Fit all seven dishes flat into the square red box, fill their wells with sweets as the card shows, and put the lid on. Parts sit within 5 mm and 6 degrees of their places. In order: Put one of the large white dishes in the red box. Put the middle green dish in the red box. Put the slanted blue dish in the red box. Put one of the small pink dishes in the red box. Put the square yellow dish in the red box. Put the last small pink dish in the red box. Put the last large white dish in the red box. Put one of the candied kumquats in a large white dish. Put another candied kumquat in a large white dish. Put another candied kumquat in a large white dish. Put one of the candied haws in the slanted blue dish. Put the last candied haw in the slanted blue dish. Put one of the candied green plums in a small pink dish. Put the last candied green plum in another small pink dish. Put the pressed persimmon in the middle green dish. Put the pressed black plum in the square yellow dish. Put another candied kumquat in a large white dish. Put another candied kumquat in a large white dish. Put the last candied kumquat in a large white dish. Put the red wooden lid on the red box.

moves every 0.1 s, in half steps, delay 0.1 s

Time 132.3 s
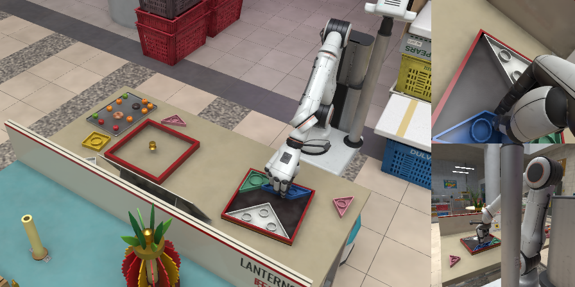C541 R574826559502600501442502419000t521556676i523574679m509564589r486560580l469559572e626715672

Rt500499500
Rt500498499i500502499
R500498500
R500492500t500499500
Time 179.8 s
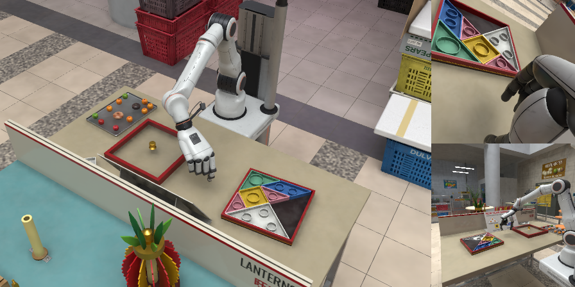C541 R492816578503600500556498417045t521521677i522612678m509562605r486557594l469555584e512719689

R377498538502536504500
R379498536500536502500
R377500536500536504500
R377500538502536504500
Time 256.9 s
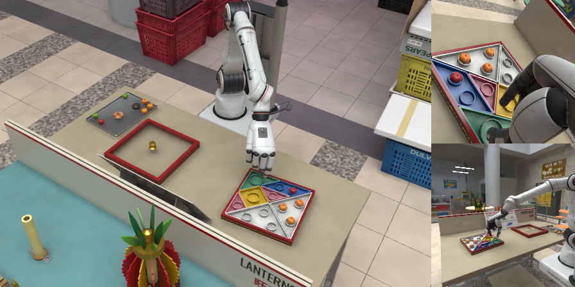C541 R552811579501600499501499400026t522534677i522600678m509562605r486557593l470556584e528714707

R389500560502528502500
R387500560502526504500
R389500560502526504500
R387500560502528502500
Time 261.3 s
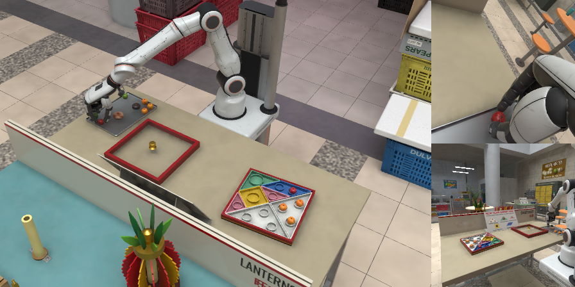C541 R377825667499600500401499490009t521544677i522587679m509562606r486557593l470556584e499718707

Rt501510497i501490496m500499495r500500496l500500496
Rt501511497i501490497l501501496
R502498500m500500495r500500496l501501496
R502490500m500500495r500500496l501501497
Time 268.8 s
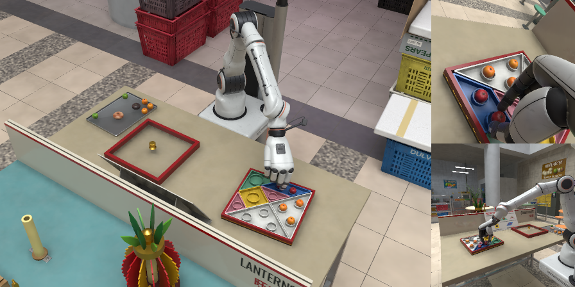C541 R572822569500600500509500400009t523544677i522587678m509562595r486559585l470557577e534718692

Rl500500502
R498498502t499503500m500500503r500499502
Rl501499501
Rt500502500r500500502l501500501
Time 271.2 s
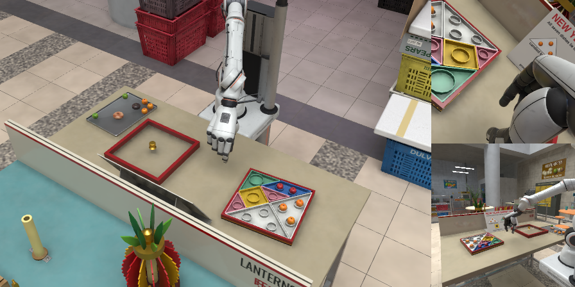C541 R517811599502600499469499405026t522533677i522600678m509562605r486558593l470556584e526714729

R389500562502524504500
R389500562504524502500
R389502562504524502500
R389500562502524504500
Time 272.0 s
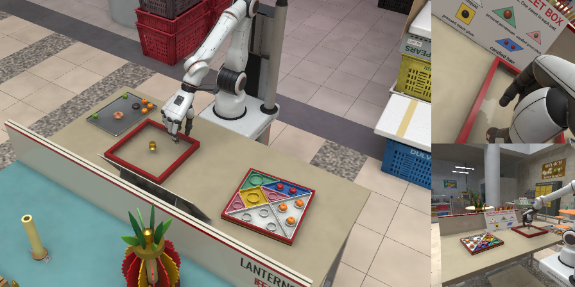C541 R470811624502600499438500421026t522533677i522600678m509562605r486558593l470556584e539717738

R389500562502524504500
R387500564502524504500
R389502564502524502500
R389500562502524504500
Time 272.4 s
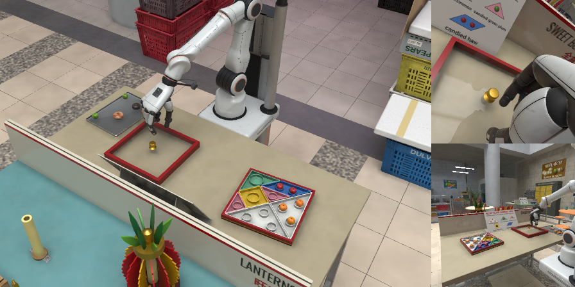C541 R446811637502600499426500433026t522533677i522600678m509562605r486558593l470556584e540716730

R389500562504524504500
R391500562504524504500
R389502564502524504500
R389502564502524504500
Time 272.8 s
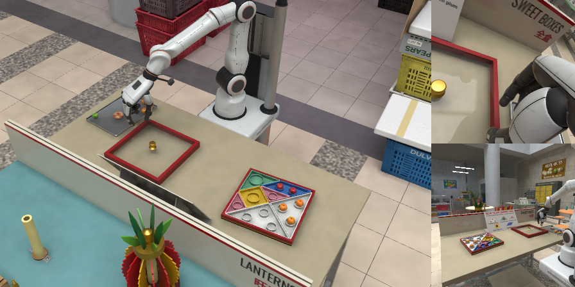C541 R422811650501600499415501447026t522533677i522600678m509562605r486558593l470556584e533714721

R391500562502524504500
R389500562502524504500
R391500562502524502500
R391502562502524502500
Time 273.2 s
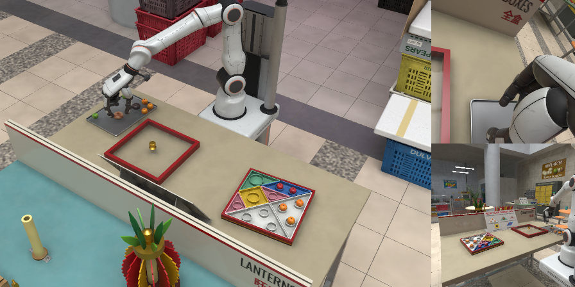C541 R398811663502600499407501463026t522533677i522600678m509562605r486558593l470556584e520714715

R393500560502524504500
R399500558502522504500
R413506551502518504500
R437530537502514504500
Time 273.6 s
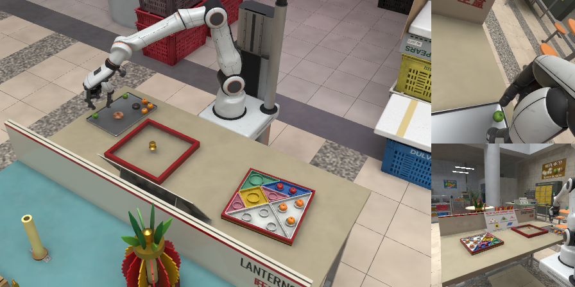C541 R376811675502600499402502478026t522533677i522600678m509562605r486558593l470556584e504716712

R458550525502510504500
R480540510
R494514504502502504500
hold
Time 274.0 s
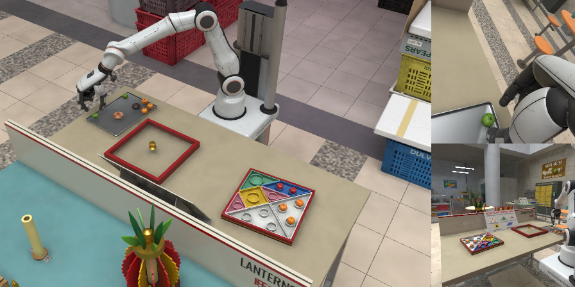C541 R368818679501600499401501484026t522533677i522600678m509562605r486558593l470556584e495719711

hold
hold
hold
R504500500
R506500498
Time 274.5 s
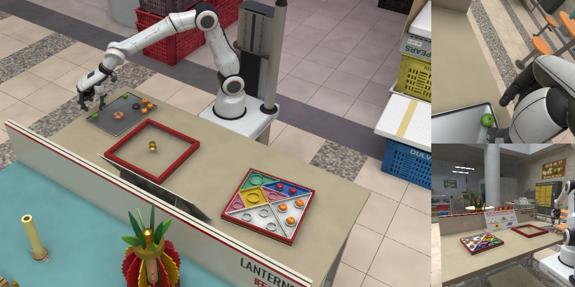C541 R368818680500600500401500484026t522533677i522600678m509562605r486558593l470556584e495719710

hold
R502498500
hold
hold
R502512492t500507500i500494500
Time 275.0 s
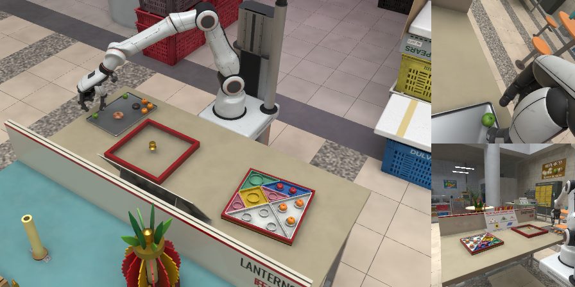C541 R368819679500600500401500484026t522533677i522600678m509562605r486558593l470556584e495719710

R502524486
R504530490t500506499i500493499
R502524498t500506499i500493499
R502518500
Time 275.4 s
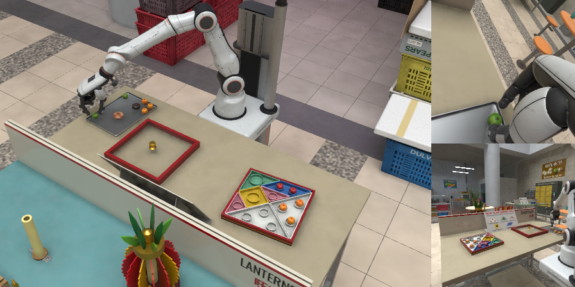C541 R369823677500600500401500484017t522540677i522594678m509562605r486558593l470556584e494720710

R500510500i500496500
Rt500503500i500497500
R502500502t499500500i499500500
Rt500503499i500496499m500500498r500500498l500500498
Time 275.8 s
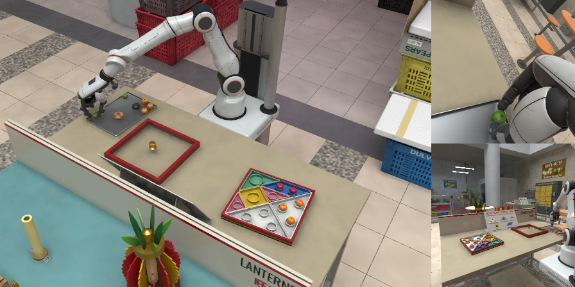C541 R368826677500600500401500484010t522544676i522589678m509562605r486558593l470556584e493720709

Rt500505498i500494498m500500495r500500496l501500496
R502496500t501507498i501493498r500500496
R502492500m500500495r500500496l501501496
R502482500m500500496r500501496l501501497
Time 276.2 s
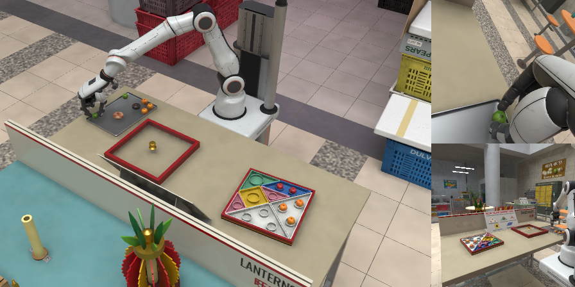C541 R369826677500600500401500484009t522545676i522587677m509562601r486558590l470556581e493720709

R502474500m500500496r500501496l501501497
R500462500m500500496r500501496l500501497
R500460500t501507499i501494499m500500496r500501496l500501497
R502472502m500500496r500501496l500501497
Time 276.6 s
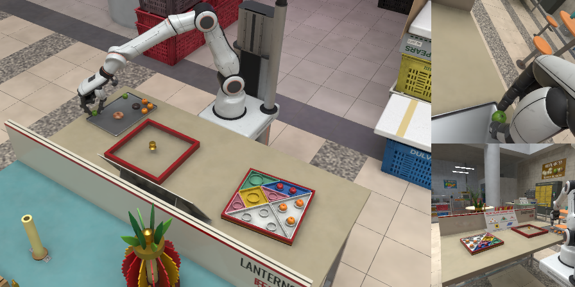C541 R369821677500600500401500484009t522545676i522587677m509563596r486558585l470558577e495720710

Ri501493498m500500496r500501496l500501497
Rt501508498i501492498m500501496r499501497
R500498500r499502498
R500494500t501509498
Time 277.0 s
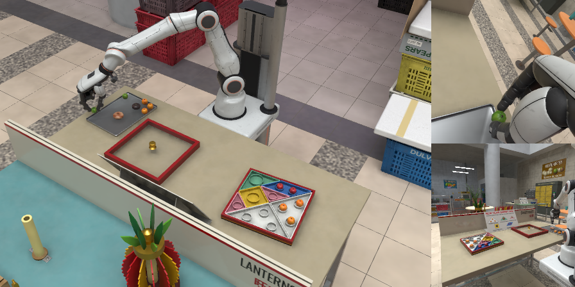C541 R369818678500600500401500484009t522545676i522587678m509563590r486559580l469559573e496719710

R502484500i501492498
R504470498
R516464492500496500500t501509498i501491498
R532468482500492500500
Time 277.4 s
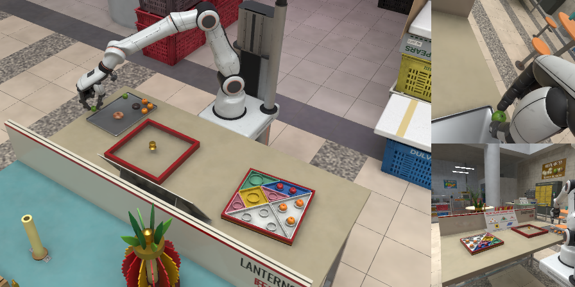C541 R369814677500600500401500484009t522546676i522587678m509564589r485561580l469559572e497719710

R557482465500488500500
R581492449500482500500
R597498438500478500500
R607498434500476498500
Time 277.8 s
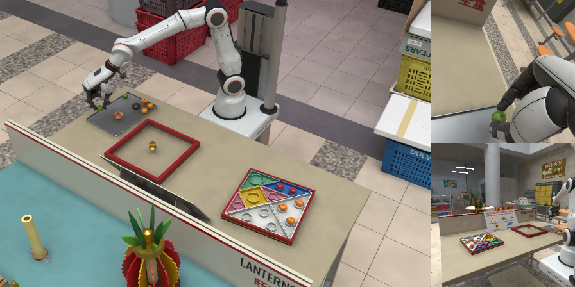C541 R380810670499600500403499475008t522546676i522587678m509564589r485561580l469559572e506716711

R611500432498474498500
R611500430498474498500
R613500428498474496500
R611500430498474496500
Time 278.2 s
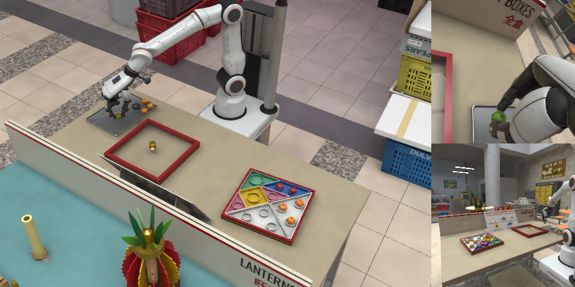C541 R404810656498600500409498458008t522546676i522587678m509564589r485561580l469559572e522714715

R613500430498474496500
R611498430500474496500
R613500428500474496500
R609500430498474496500
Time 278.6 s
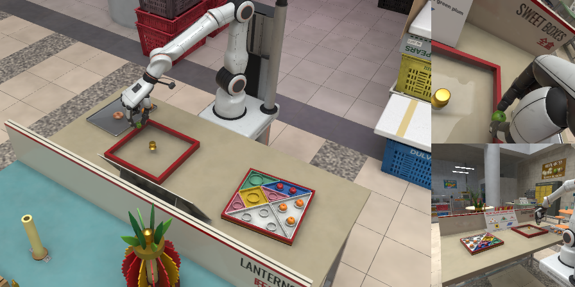C541 R428810641498600501419499441008t522546676i522587678m509564589r485561580l469559572e532714722

R611500430498474496500
R611500430498474496500
R613500428498474496500
R611500430498474496500
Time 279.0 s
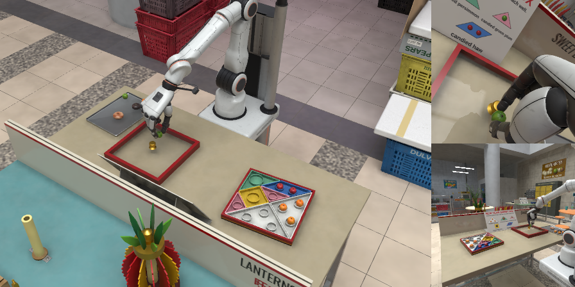C541 R452810626498600501432499427008t522546676i522587678m509564589r485561580l469559572e536715728

R611500430498474494500
R611500430498474494500
R609500430498474496500
R611500428498474496500
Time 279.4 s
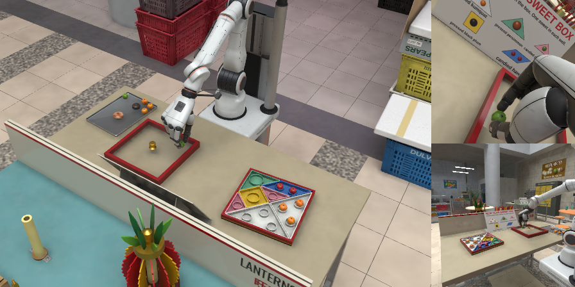C541 R476810611498600501447500415008t522546676i522587678m509564589r485561580l469559572e532715730

R613500428498474496500
R613500430498474496500
R611498430498474496500
R611498428498474496500
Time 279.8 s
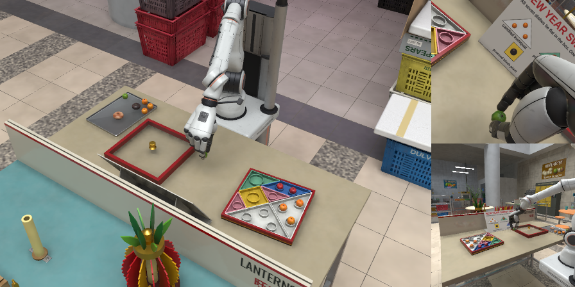C541 R500810596498600501464500407008t522546676i522587678m509564589r485561580l469559572e528714724

R609500430498474496500
R609500432496474496500
R613500430496474496500
R611498430498474496500
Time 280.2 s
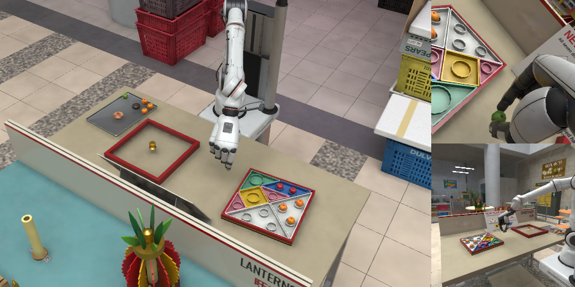C541 R525810581498600501483501401008t522546676i522587678m509564589r485561580l469559572e526714712

R611498428498474496500
R607500432498476496500
R601500436498476496500
R589502443496478496500
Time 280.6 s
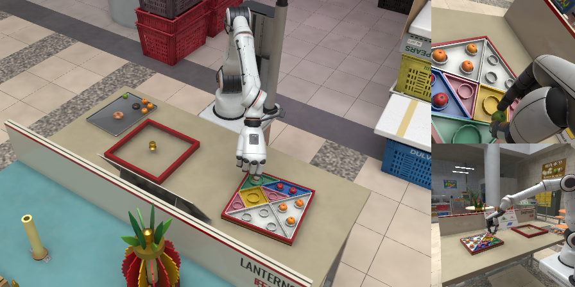C541 R548810566498600501502501400008t522546676i522587678m509564589r485561580l469559572e529716697

R565520459496484496500
R544540473496490496500
R520532488
hold
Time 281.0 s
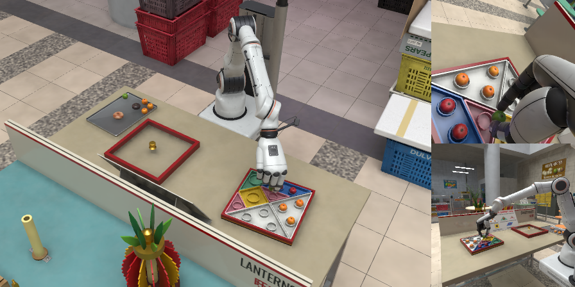C541 R564815557499600501514501401008t522546676i522587678m509564589r485561580l469559572e533720685

R498498502498500498500
R498498502
hold
Rt501507498i501492497
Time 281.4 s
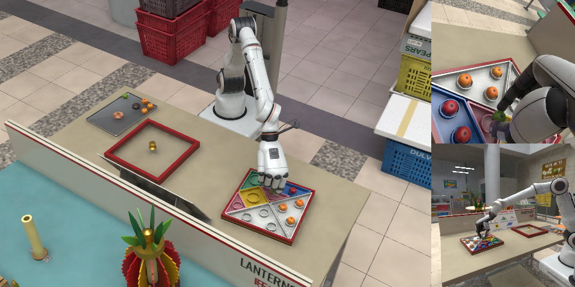C541 R564816556500600500515500401008t522546676i522587678m509564589r485561580l469559572e533720685

R500504502t501505499i500494498
R500510504500500498500t501504499i500496499m500500501r500500501
R500518504t501503499i500497499m500500503r500500502l501499502
R498520502i500497499m500499504r500499503l501499503
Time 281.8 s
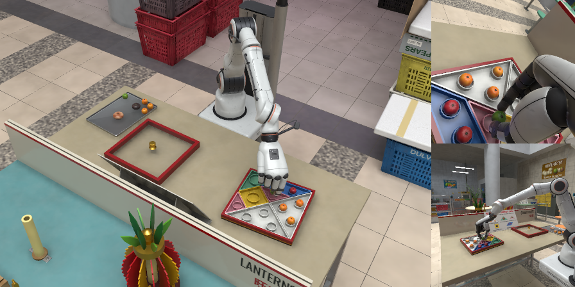C541 R565818557500600500515500401009t522545677i522587678m509564589r485561580l469559572e533720684

R498518502t500503499i500497499m500499505r500499504l501499504
R498514502t500502500m500499505r500499504l501499503
Ri500498500m500500504r500499503l501499503
R500502502m500500503r500499503
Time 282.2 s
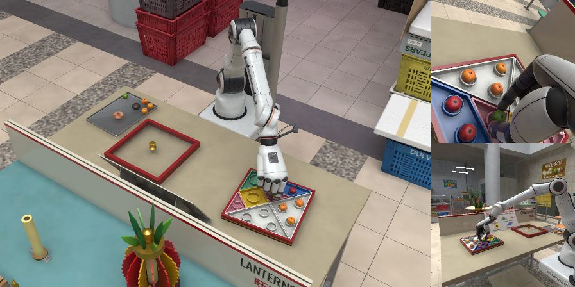C541 R564822556501600500515500401009t522544677i522588678m509562595r486559585l470558577e533721683

Rm499500503l500499502
Rr500499502
Rm500500502l501500502
Rr500500501l501500501
hold
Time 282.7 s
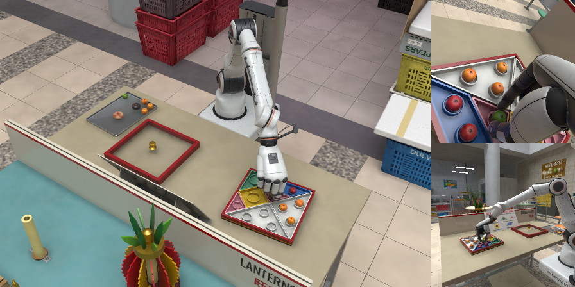C541 R565823556501600500515500401009t522545677i522588679m509562599r486558588l470556580e533721683

Rm500500501r500500501
R498500502t500501499
R496498504l500500501
hold
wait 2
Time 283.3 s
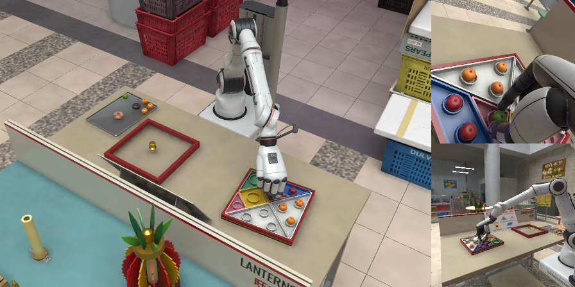C541 R564823557501600500515500401010t522544676i522588679m509562600r486558590l469556581e533721683

R500500502500504500500t500501500i500499500
R500500502500506500500t500501500i500501500
Rt500499500
R498496502t500498500i500502500
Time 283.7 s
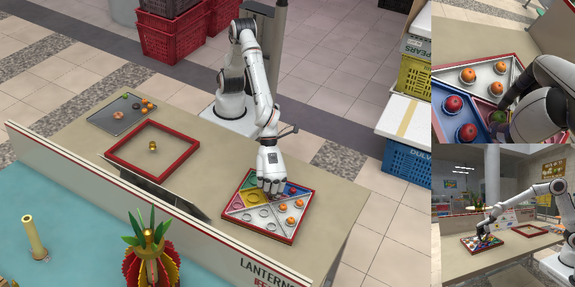C541 R564823557501600500513500401010t522544676i522589679m509562600r486558590l469556581e534721683

R498484502t500497500i499502500
R498470502t500496500i499505500
R486466508t500491500i500509500m500500502r500500502l500500502
R468474516500502500500i500509499m499500503r500500503
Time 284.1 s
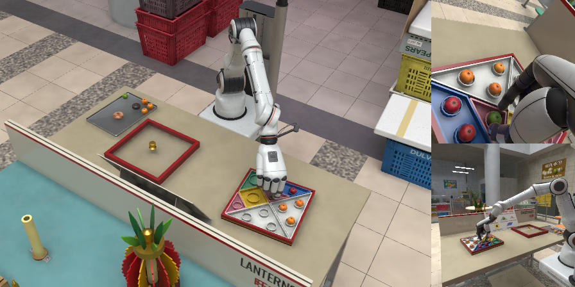C541 R564820557501600500512500401015t522541676i521591679m509562600r486558590l469556581e533720684

R440486531500510500500m499500503l501500502
R417494543500518500500t500499500i500502500m500500503r500499502
R401498554500524500500m500500502l501499501
R393498560502526502500
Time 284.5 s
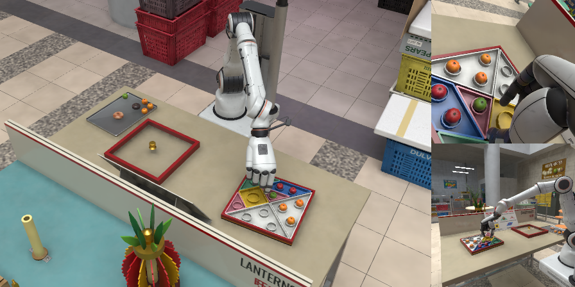C541 R552816562501600499505499400026t522533676i522600678m509562604r486557593l470556584e530717692

R389498566502528502500
R391498568502528502500
R393500570502526502500
R393500572502526502500
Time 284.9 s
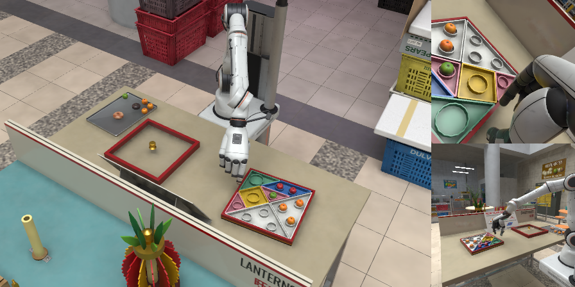C541 R529816576502600499485499401027t522533676i522601678m509562605r486557594l470555584e526714706

R393498576502528502500
R393498578502528504500
R399500578502526504500
R401500580504526504500
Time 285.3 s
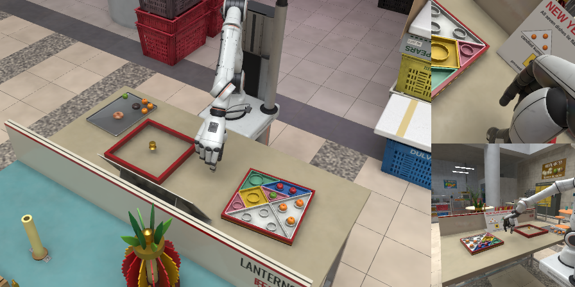C541 R506816591502600498465499406027t522533676i522601678m509562605r486557594l470555584e526714720

R399498584504528502500
R401498586502528502500
R403500588502528504500
R405500589504528504500
